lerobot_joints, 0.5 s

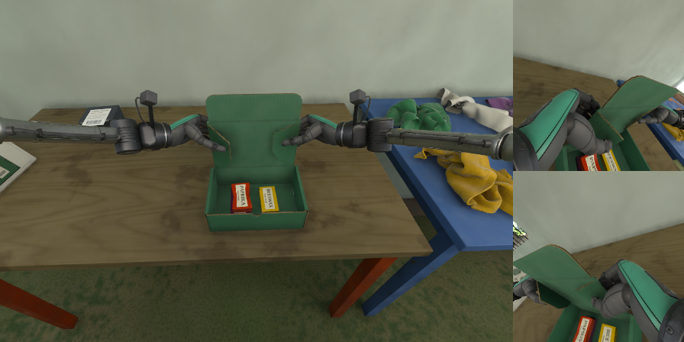R joints 93 42 -117 74 16 24 147, 619 -75 960, -11 90 -41, 99 10 -4, 3, tips 12 33 123, 20 50 124, 5 50 124, -12 55 120, -27 52 108. L joints 106 39 -136 80 49 25 123, 611 85 966, -6 -90 -42, -100 6 2, 50, tips 13 -6 124, 21 -70 126, 4 -70 125, -13 -70 122, -28 -71 109. Torso joints 278. Base. Head 0 40. Camera 122 0 1335, 71 0 -71, 0 -100 0
{"right_j1.pos": 93.2, "right_j2.pos": 41.6, "right_j3.pos": -116.5, "right_j4.pos": 74.1, "right_j5.pos": 16.0, "right_j6.pos": 24.4, "right_j7.pos": 147.0, "right_grip.pos": 3, "right_thumb_x.pos": 12.2, "right_thumb_y.pos": 32.5, "right_thumb_z.pos": 123.0, "right_index_x.pos": 20.5, "right_index_y.pos": 49.7, "right_index_z.pos": 124.2, "right_middle_x.pos": 4.7, "right_middle_y.pos": 50.4, "right_middle_z.pos": 123.9, "right_ring_x.pos": -12.3, "right_ring_y.pos": 54.7, "right_ring_z.pos": 119.8, "right_little_x.pos": -27.0, "right_little_y.pos": 51.9, "right_little_z.pos": 108.5, "left_j1.pos": 106.0, "left_j2.pos": 39.5, "left_j3.pos": -135.6, "left_j4.pos": 80.1, "left_j5.pos": 49.1, "left_j6.pos": 24.9, "left_j7.pos": 123.3, "left_grip.pos": 52, "left_thumb_x.pos": 13.4, "left_thumb_y.pos": -5.6, "left_thumb_z.pos": 124.0, "left_index_x.pos": 20.9, "left_index_y.pos": -69.9, "left_index_z.pos": 125.5, "left_middle_x.pos": 3.9, "left_middle_y.pos": -70.4, "left_middle_z.pos": 125.3, "left_ring_x.pos": -12.7, "left_ring_y.pos": -69.9, "left_ring_z.pos": 121.9, "left_little_x.pos": -27.6, "left_little_y.pos": -71.0, "left_little_z.pos": 109.0, "t1.pos": 277.6, "forward.pos": 0.0, "left.pos": 0.0, "turn_left.pos": 0.0, "pan.pos": 0.0, "tilt.pos": 39.9}

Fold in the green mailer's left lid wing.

{"right_j1.pos": 92.4, "right_j2.pos": 41.2, "right_j3.pos": -116.5, "right_j4.pos": 73.5, "right_j5.pos": 16.0, "right_j6.pos": 24.5, "right_j7.pos": 146.6, "right_grip.pos": 0, "right_thumb_x.pos": 10.7, "right_thumb_y.pos": 56.2, "right_thumb_z.pos": 113.1, "right_index_x.pos": 19.8, "right_index_y.pos": 35.8, "right_index_z.pos": 118.0, "right_middle_x.pos": 4.9, "right_middle_y.pos": 38.2, "right_middle_z.pos": 116.8, "right_ring_x.pos": -12.2, "right_ring_y.pos": 54.8, "right_ring_z.pos": 119.9, "right_little_x.pos": -26.4, "right_little_y.pos": 51.6, "right_little_z.pos": 108.4, "left_j1.pos": 105.0, "left_j2.pos": 37.0, "left_j3.pos": -135.4, "left_j4.pos": 75.5, "left_j5.pos": 42.7, "left_j6.pos": 27.6, "left_j7.pos": 131.6, "left_grip.pos": 28, "left_thumb_x.pos": 15.3, "left_thumb_y.pos": -7.5, "left_thumb_z.pos": 124.1, "left_index_x.pos": 20.9, "left_index_y.pos": -58.6, "left_index_z.pos": 125.6, "left_middle_x.pos": 3.9, "left_middle_y.pos": -60.8, "left_middle_z.pos": 125.3, "left_ring_x.pos": -12.7, "left_ring_y.pos": -58.2, "left_ring_z.pos": 122.0, "left_little_x.pos": -27.8, "left_little_y.pos": -61.4, "left_little_z.pos": 109.1, "t1.pos": 278.1, "forward.pos": 0.1, "left.pos": 0.1, "turn_left.pos": 0.0, "pan.pos": 0.1, "tilt.pos": 40.0}
